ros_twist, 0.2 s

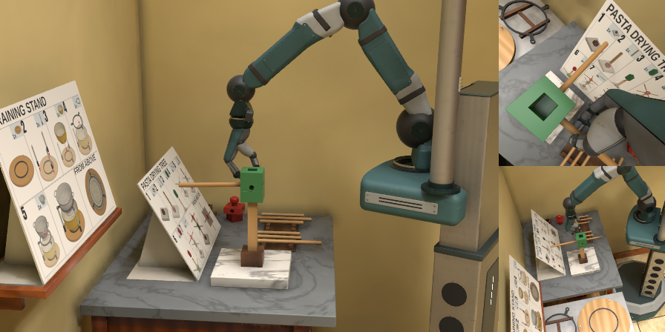R 443 192 252, -54 -28 -80, 71 36 -61, 7, tips 15 35 124, 22 57 125, 4 57 125. Base. Camera -518 1695 754, 53 -81 -26, -84 -54 0

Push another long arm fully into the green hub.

twist: {linear: {x: -0.014, y: 0.023, z: 0.000}, angular: {x: 0.00, y: 0.00, z: 0.00}}
gripper: {position: 0.000}
thumb: {thumb_x: 0.000, thumb_y: 0.000, thumb_z: 0.000}
index: {index_x: 0.000, index_y: 0.000, index_z: 0.000}
middle: {middle_x: 0.000, middle_y: 0.000, middle_z: 0.000}
cmd_vel: {linear: {x: 0.000, y: 0.000}, angular: {z: 0.00}}
